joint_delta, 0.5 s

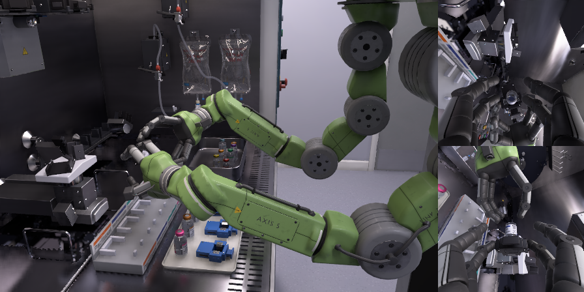R joints 10 -8 34 97 87 -89 -3, 590 -72 1105, 62 75 -25, 41 -4 91, 78, tips 18 -47 147, 18 46 147, -18 35 148, -18 -35 148. L joints -3 -20 51 80 77 -58 145, 613 -2 1095, 70 -71 -11, 14 -2 99, 40, tips 18 28 146, 18 -28 147, -18 -28 147, -18 28 147. Torso joints 745. Base. Camera 366 706 1401, 8 -94 -34, -100 -7 -3

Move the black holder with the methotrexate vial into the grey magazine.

R500499500501500500500501t500500500i500500500m500484497r500516497 L459519498480462546503501t500500500i500500500m500500500r500500500 B500500500
